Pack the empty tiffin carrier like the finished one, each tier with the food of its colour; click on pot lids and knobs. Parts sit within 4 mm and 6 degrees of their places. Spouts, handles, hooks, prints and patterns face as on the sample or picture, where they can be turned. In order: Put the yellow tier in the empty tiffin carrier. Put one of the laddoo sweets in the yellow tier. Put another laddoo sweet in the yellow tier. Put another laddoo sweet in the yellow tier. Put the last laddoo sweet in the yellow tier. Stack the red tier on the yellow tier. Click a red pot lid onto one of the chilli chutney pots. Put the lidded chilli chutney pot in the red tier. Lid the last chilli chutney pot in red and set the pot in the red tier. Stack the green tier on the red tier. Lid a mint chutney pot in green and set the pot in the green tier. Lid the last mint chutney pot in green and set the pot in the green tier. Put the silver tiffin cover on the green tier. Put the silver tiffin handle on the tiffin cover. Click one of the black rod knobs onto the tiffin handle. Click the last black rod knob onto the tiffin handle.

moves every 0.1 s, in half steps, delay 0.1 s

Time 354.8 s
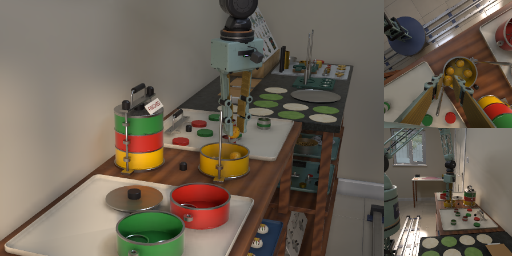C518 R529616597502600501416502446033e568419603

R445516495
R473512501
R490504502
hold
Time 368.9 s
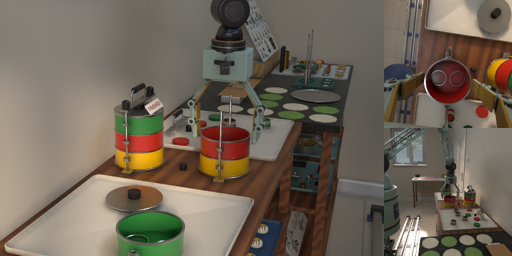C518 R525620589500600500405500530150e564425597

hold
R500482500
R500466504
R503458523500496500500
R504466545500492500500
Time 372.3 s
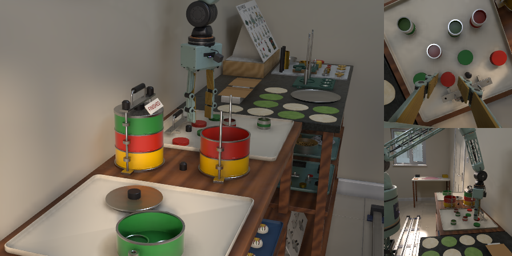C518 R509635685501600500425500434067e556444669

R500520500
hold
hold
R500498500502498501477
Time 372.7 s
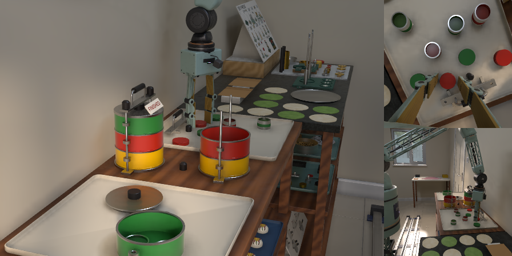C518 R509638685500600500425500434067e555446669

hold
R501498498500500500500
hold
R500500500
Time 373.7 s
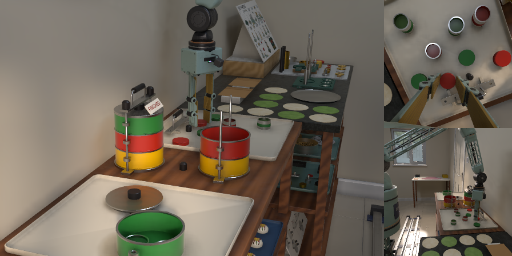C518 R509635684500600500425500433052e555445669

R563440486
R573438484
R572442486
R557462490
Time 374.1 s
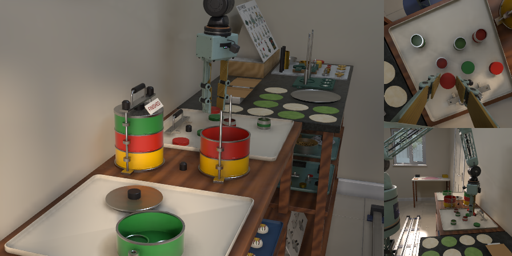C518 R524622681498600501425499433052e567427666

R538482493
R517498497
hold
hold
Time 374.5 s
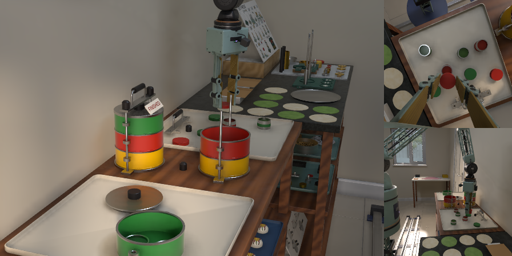C518 R529619680500600500425500433052e569425666

R500500500
hold
hold
hold
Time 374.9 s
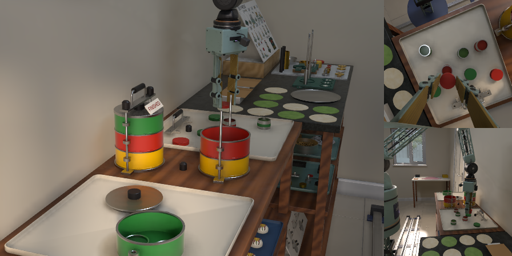C518 R529619680500600500425500433052e569425666

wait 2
R511512494
R522526486
R525540483
R522544486
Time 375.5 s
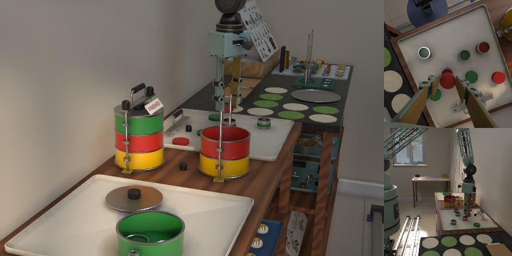C518 R532624678500600500425500433052e567427666

R514540493
R505530498
R503522499
R500520500
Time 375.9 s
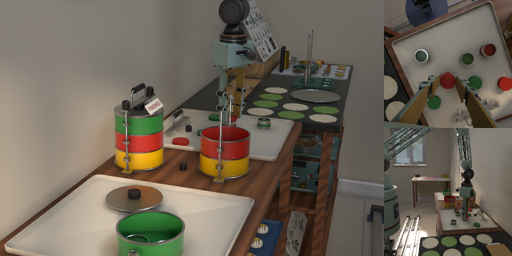C518 R534631677500600500425500433052e563432667

R500518500
R499516502
R500518500
hold
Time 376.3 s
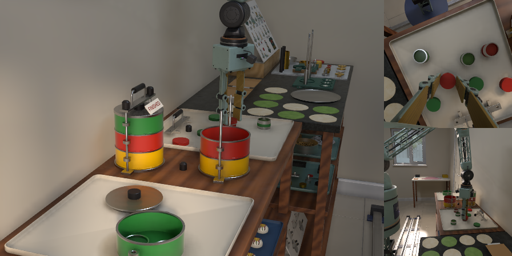C518 R534632677500600500425500433053e562434667

hold
hold
R500518500
R500520500
hold
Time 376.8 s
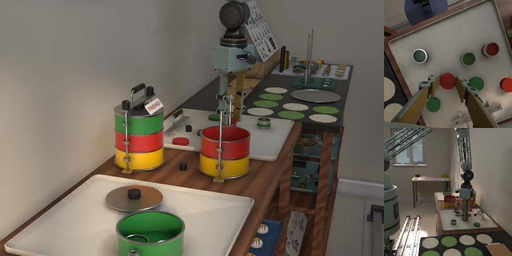C518 R534633677500600500425500433053e562434667

R500516500
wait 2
R500508500
R500502500
R500500500
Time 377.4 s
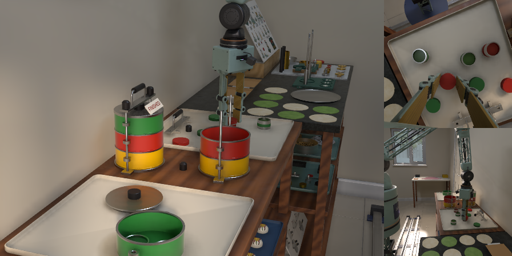C518 R534633677500600500425500433052e562435667

hold
hold
R500500500500500500510
R500500500500500500508
hold
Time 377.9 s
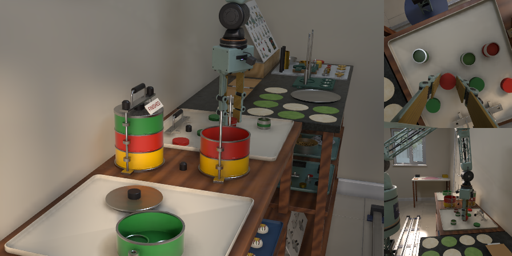C518 R534633677500600500425500433056e562434667

hold
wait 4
R500490500
R500478500
R500472500
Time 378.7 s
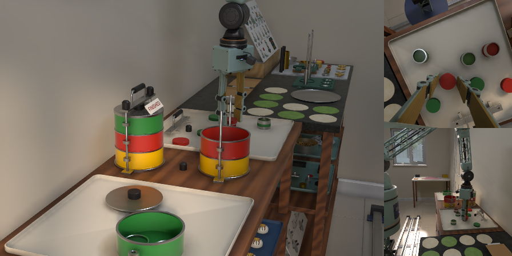C518 R534633677500600500425500433060e562434667

R500476500
R500488500
R500496500
hold
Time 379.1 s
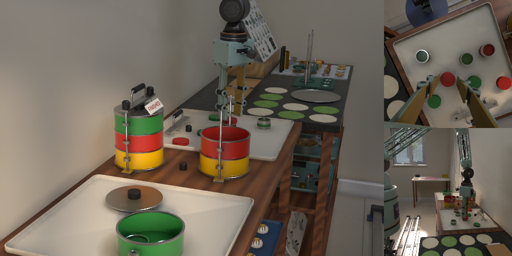C518 R534628677500600500425500433060e565430666

R500500500500500500476
hold
hold
hold
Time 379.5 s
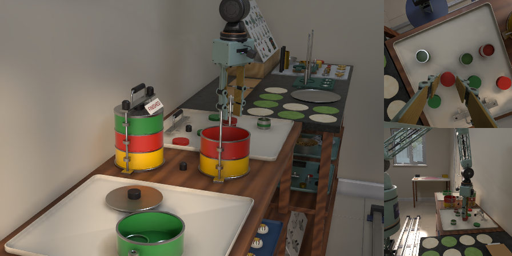C518 R534628677500600500425500433047e565430666

hold
hold
R500508500
R500516500
R500520500
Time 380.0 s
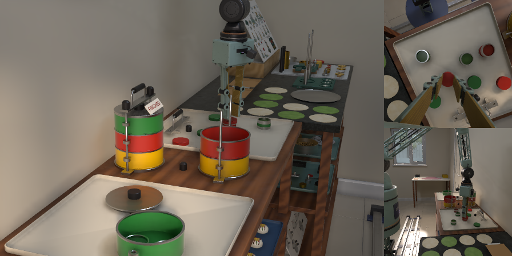C518 R534628677500600500425500433036e565430666

R500518500
R500520500
R500526500
R500526500
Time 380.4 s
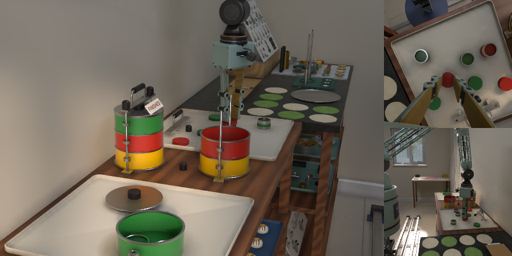C518 R534630677500600500425500433036e564432667

R500526500
hold
hold
R500516500
R500506500
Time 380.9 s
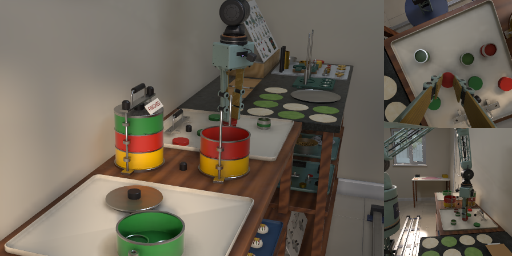C518 R534630677500600500425500433037e563432667

R500496500
R500490500500500500527
R500490500
R500494500
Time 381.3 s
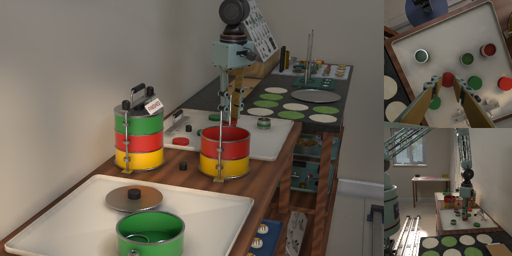C518 R534629677500600500425500433038e565431666

hold
hold
hold
hold
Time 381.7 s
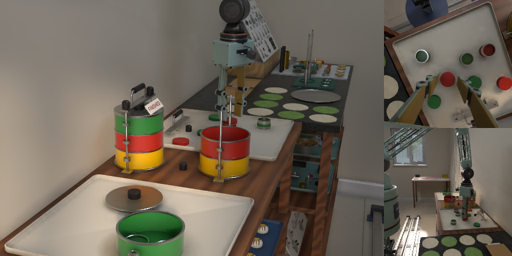C518 R534629677500600500425500433063e565430666

hold
R500508500
R500514500
R500518500
R500514500
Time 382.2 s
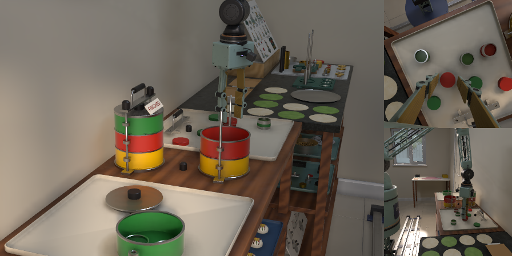C518 R534631677500600500425500433063e563432667

R500508500
hold
hold
R500500500500500500481
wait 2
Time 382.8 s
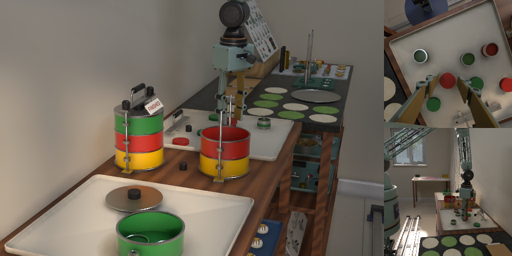C518 R534632677500600500425500433063e563433667

hold
hold
hold
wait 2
R496488494
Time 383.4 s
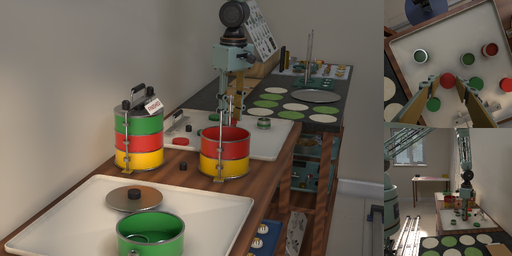C518 R534632677500600500425500433052e563433667

R491474485500498500500
R484460462500494500500
R478456442500490500500
R471452422500484500500
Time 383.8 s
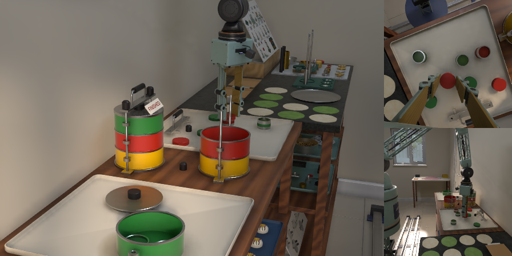C518 R532626672500600500427500431052e564429663

R469450412498478499500
R468452405498476499500
R469456403498476499500
R472458400497476501500
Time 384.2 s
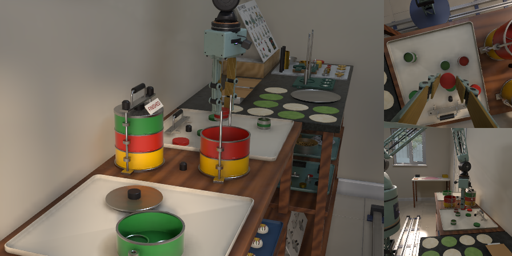C518 R525615651500600502440501420052e567420643

R475460399496476500500
R478464396496476500500
R481468395496476498500
R482470393498476499500
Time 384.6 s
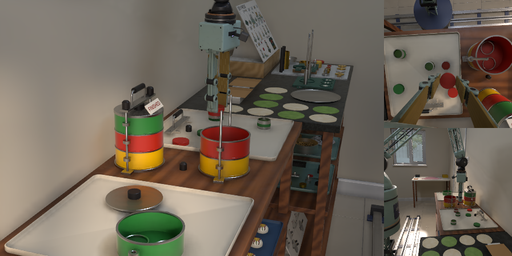C518 R520608632500600501453501412052e569416631

R483472394497476501500
R489478392496476500500
R493482392496478500500
R496490395496480500500
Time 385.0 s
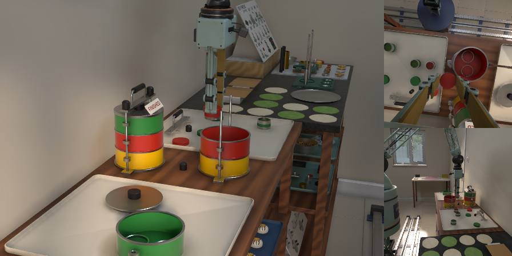C518 R517602607500600501471501404052e573413611

R500498406496484500500
R505506430496490500500
R506510452
R503508477
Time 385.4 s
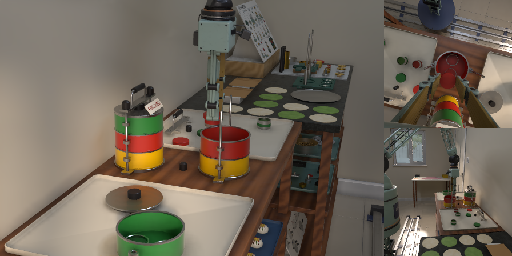C518 R517602592500600501479501402052e573414603

R502504495498500499500
hold
hold
hold
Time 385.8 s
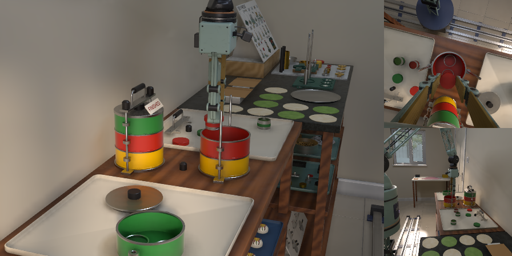C518 R518603591500600500479500402052e573414601

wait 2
R500518500
R500536500
R498550499
R500548500
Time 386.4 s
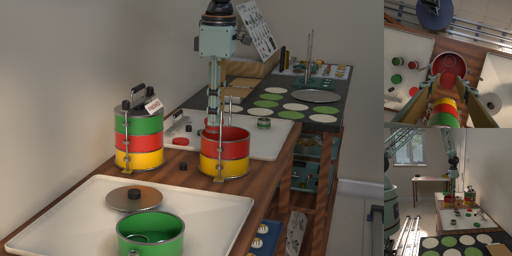C518 R518607591500600500479500402052e571417601

R500540500
R500532500
R500520500
R500516500
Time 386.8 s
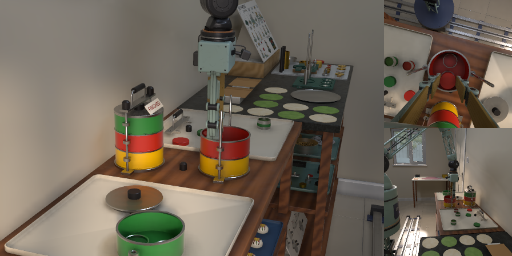C518 R518615590500600500479500402052e565423600

R500510500
hold
hold
R500500500500500500510
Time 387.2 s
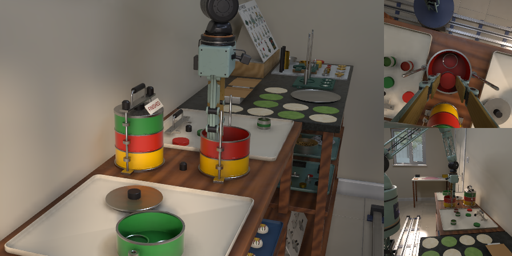C518 R518618590500600500479500402052e564425599

R500500500500500500507
hold
hold
hold
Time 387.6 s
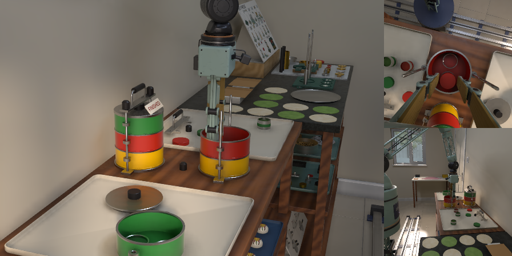C518 R518618590500600500479500402059e564425599

hold
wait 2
R500482500
R499460502
R497436507500506500500
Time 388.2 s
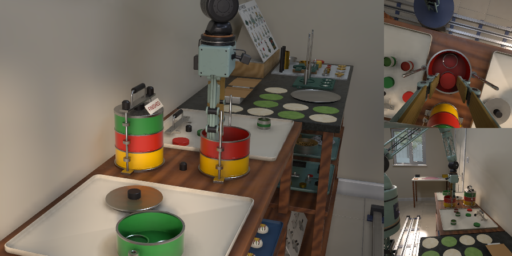C518 R518615590500600500479500402059e566422600

R491430516500514500500
R482444531500524500500
R475468546501532498500
R469494556499536497500
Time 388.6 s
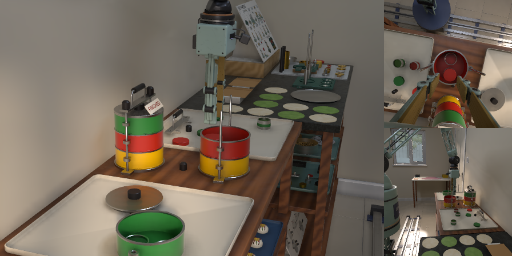C518 R515602595499600500467500406059e572415605

R469508561500538500508
R471518561500538500500
R470526559502538501500
R470530559502538501500
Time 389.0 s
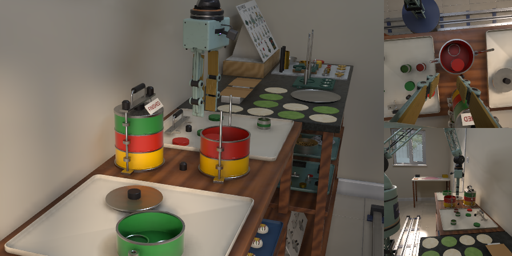C518 R509604607500600499443500418062e567419614

R472532558502536501500
R472534558502536501500
R473536556501538503500
R473538551503538503500
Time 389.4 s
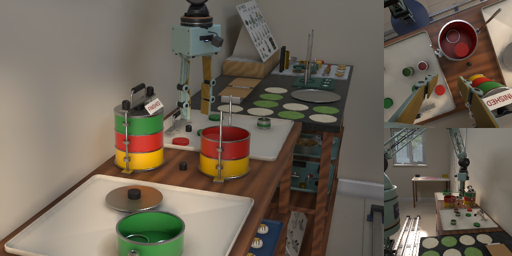C518 R503611620501600499423500437067e561426622

R475540552503536503500
R476542550502536501500
R475540552502536501500
R476544550502536501500
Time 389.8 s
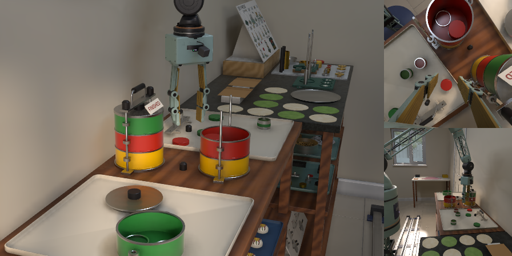C518 R498620630501600499408501460067e555434630

R477544547501532503500
R483540538501522503500
R488532527503510503500
R494520515
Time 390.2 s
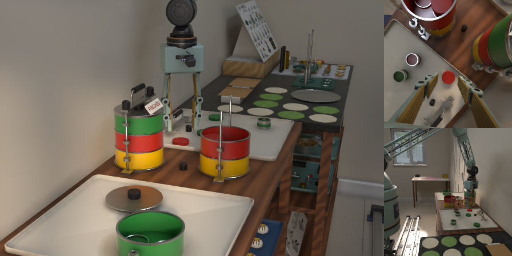C518 R493628639501600499402501479067e550442635

hold
hold
hold
R500500500500500500500
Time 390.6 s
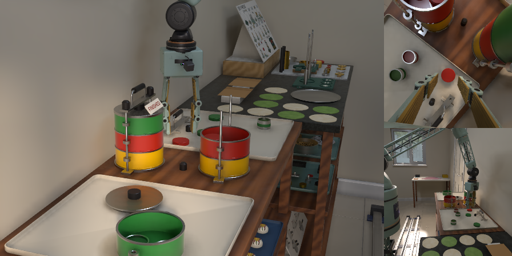C518 R493630641500600500402500479067e550442635

hold
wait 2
R501516498
R501532498
R501540498
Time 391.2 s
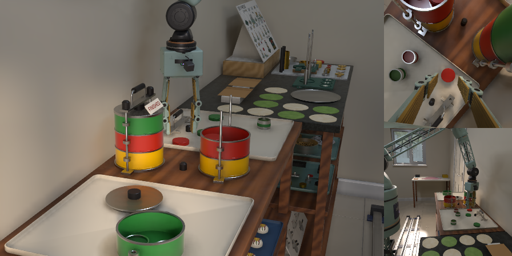C518 R493632641500600500402500479067e548445635

R500534500
R500518500
hold
hold
